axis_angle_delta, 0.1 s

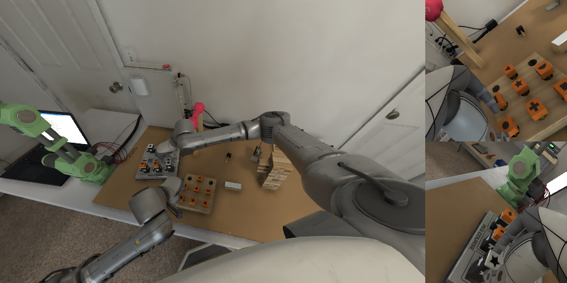R 575 63 95, 0 0 -100, 28 96 0, 11, tips 16 32 134, 17 69 135, 7 49 67, -11 47 60. L 396 36 88, 0 0 -100, -86 51 0, 17, tips 15 -27 134, 17 -75 135, 7 -47 79, -11 -44 72. Base. Head -18 48. Camera 130 -24 697, 63 -21 -74, -31 -95 0

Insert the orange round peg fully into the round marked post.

right position: 0.2 0.0 -0.6; rotation: -0.19 -0.47 -0.86 0.9; gripper: 0.0; thumb: 0.2 1.8 -0.6; index: 0.2 -1.7 -0.5; middle: 0.0 -0.1 0.1; ring: 0.0 -0.1 0.0
left position: -0.1 0.0 -0.9; rotation: -0.35 -0.94 -0.01 0.2; thumb: 0.0 0.0 0.0; index: 0.0 0.0 0.0; middle: 0.0 0.0 0.0; ring: 0.0 0.0 0.0
